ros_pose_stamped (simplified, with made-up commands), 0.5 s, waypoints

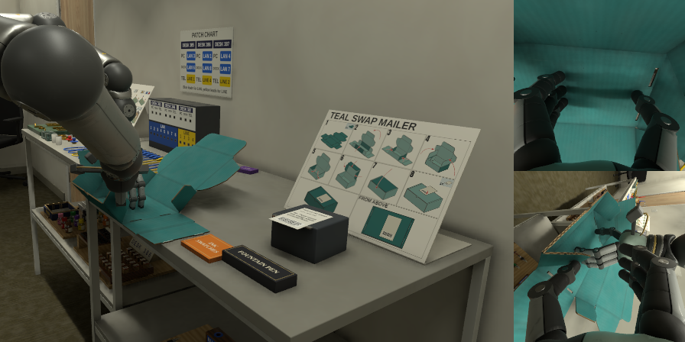R 463 -77 101, 31 86 -41, 13 39 91, 58, tips 0 -39 145, 23 37 146, 0 37 146, -23 38 147. L 518 39 19, 0 -1 -100, 0 100 -1, 99, tips 0 59 145, 23 -58 147, 0 -58 147, -23 -58 147. Base. Camera 82 -1060 367, 61 76 -22, 78 -62 4
right_pose: {position: {x: 0.4630, y: -0.0767, z: 0.1011}, orientation: {x: 0.139, y: 0.827, z: 0.537, w: 0.097}}
right_gripper: {position: 0.0584}
right_thumb: {thumb_x: 0.0000, thumb_y: -0.0386, thumb_z: 0.1449}
right_index: {index_x: 0.0230, index_y: 0.0371, index_z: 0.1464}
right_middle: {middle_x: 0.0000, middle_y: 0.0375, middle_z: 0.1465}
right_ring: {ring_x: -0.0230, ring_y: 0.0377, ring_z: 0.1467}
left_pose: {position: {x: 0.5178, y: 0.0389, z: 0.0194}, orientation: {x: 0.002, y: -1.000, z: 0.004, w: 0.001}}
left_gripper: {position: 0.0991}
left_thumb: {thumb_x: 0.0000, thumb_y: 0.0590, thumb_z: 0.1447}
left_index: {index_x: 0.0230, index_y: -0.0579, index_z: 0.1468}
left_middle: {middle_x: 0.0000, middle_y: -0.0578, middle_z: 0.1466}
left_ring: {ring_x: -0.0230, ring_y: -0.0581, ring_z: 0.1465}
base: {forward: 0.0000, left: 0.0000, turn_left: 0.000}

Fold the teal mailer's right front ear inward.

right_pose: {position: {x: 0.4592, y: -0.0760, z: 0.1004}, orientation: {x: 0.143, y: 0.826, z: 0.536, w: 0.099}}
right_gripper: {position: 0.0590}
right_thumb: {thumb_x: 0.0000, thumb_y: -0.0395, thumb_z: 0.1450}
right_index: {index_x: 0.0230, index_y: 0.0375, index_z: 0.1465}
right_middle: {middle_x: 0.0000, middle_y: 0.0378, middle_z: 0.1465}
right_ring: {ring_x: -0.0230, ring_y: 0.0382, ring_z: 0.1462}
left_pose: {position: {x: 0.5147, y: 0.0392, z: 0.0095}, orientation: {x: -0.003, y: -1.000, z: -0.002, w: 0.000}}
left_gripper: {position: 0.0987}
left_thumb: {thumb_x: 0.0000, thumb_y: 0.0571, thumb_z: 0.1458}
left_index: {index_x: 0.0230, index_y: -0.0583, index_z: 0.1467}
left_middle: {middle_x: 0.0000, middle_y: -0.0592, middle_z: 0.1467}
left_ring: {ring_x: -0.0230, ring_y: -0.0581, ring_z: 0.1475}
base: {forward: -0.0001, left: 0.0001, turn_left: 0.000}
